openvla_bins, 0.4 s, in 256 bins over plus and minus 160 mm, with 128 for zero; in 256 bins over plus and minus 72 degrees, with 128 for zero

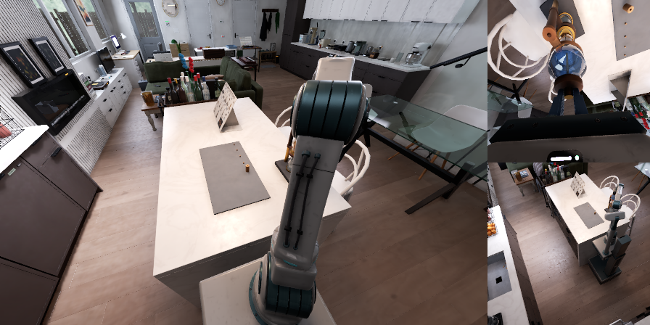R 289 -235 727, 6 24 97, -100 -6 7, 17. Base. Head -19 42. Camera 713, 0 -74 -67

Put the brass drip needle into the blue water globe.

128 128 129 129 128 128 78 128 128 128 128 128
